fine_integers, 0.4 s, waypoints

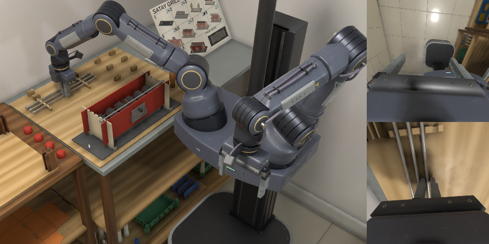R 244 -713 28, 0 0 -100, 0 100 0, 12. L 386 221 276, 0 0 -100, 0 -100 0, 110. Base. Camera 1134 625 1178, -59 -48 -64, -64 77 2
24429,-71328,2840,-66,-31392,28,1209,38623,22115,27581,-31409,-1,28,11000,0,0,0

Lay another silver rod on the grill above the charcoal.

24504,-71325,2816,-66,-31380,12,9,38622,22114,27580,-31403,-1,33,11000,-2,1,0
